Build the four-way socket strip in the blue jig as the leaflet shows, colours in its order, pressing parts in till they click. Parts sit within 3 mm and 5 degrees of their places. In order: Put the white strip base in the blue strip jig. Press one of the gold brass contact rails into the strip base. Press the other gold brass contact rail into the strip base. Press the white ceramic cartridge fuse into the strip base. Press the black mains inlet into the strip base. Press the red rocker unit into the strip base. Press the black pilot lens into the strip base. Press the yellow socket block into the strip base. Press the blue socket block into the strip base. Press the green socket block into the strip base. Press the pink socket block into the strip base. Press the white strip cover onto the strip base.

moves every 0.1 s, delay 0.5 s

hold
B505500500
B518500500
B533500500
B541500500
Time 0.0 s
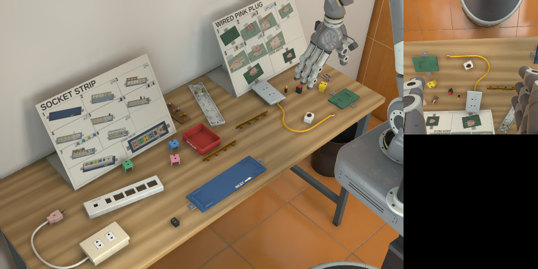C543 R598765612500600500418500443152t500408676i530590678m500590678r470590678e610630539

B540500500
B529500500
B513500500
hold
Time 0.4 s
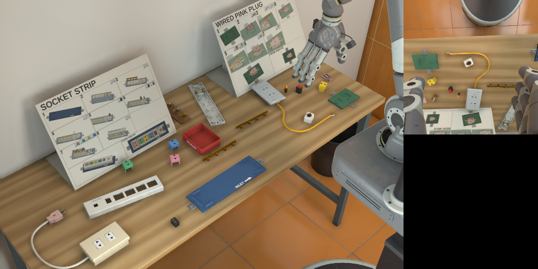C543 R593765618500600500418500443152t500408676i530590678m500590678r470590678e605630545

hold
hold
hold
hold
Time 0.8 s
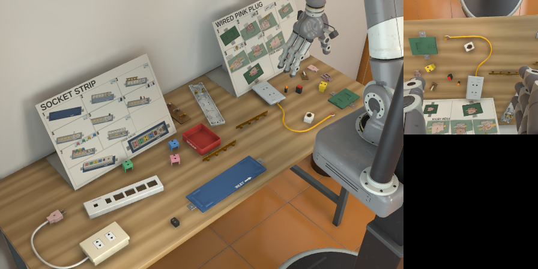C543 R585766629500600500418500443152t500408676i530590678m500590678r470590678e598631556

hold
hold
hold
R500499500
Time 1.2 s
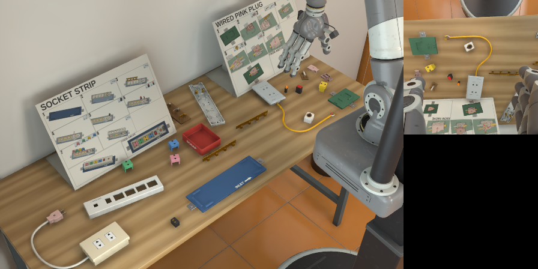C543 R586765628500600500418500443152t500408676i530590678m500590678r470590678e598631555

Re501503497
Re503507494
Re504510492
Re504511491
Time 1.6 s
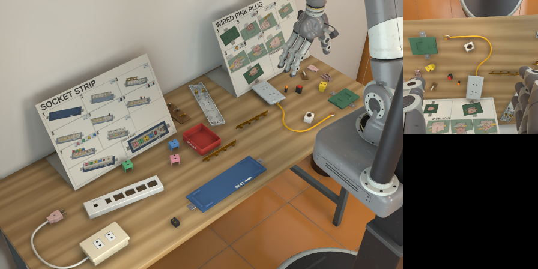C543 R586765628500600500418500443152t500408676i530590678m500590678r470590678e598630555

Re504512491
Re504512491
Re503512493
R500500500e502509495
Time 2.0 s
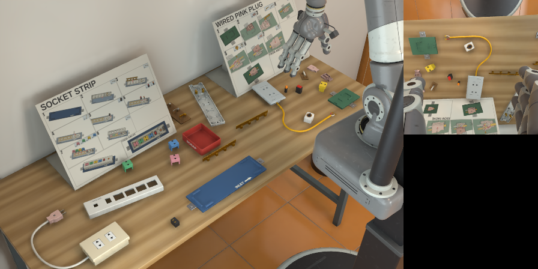C543 R586765628500600500418500443152t500408676i530590678m500590678r470590678e599633553

R500501500e501506497
R500501500
hold
hold
